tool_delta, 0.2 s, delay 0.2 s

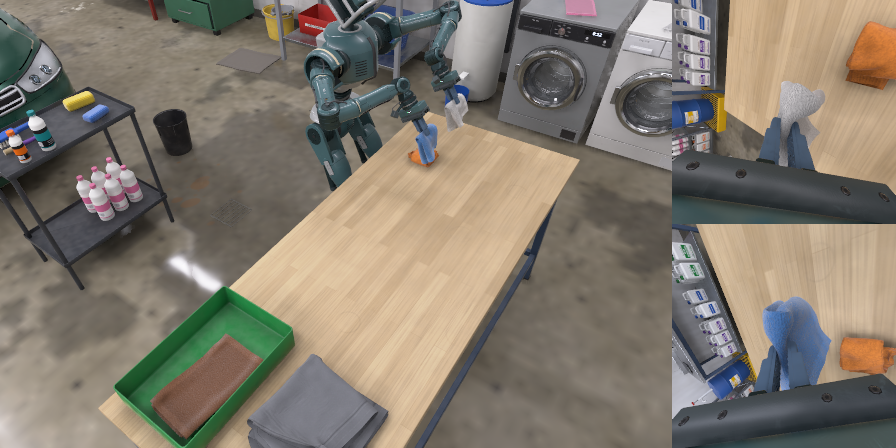R 300 1109 1644, 47 82 -34, -66 58 48, 11. L 456 1108 1868, 46 82 -34, -67 57 48, 11. Base. Camera 1350, -3 69 72, 100 4 0

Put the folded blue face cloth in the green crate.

R500500500500500500495 L500500500500500500496 B500456500
